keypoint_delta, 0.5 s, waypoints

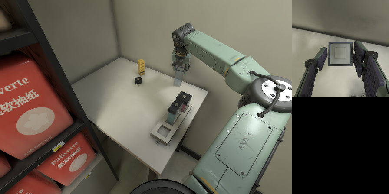R 196 416 648, 19 90 40, 91 0 -42, 52. Base. Head 18 45. Camera 531, 0 70 71, 100 0 0

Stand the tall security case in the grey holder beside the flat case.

R496485496511500493485500507 E500500
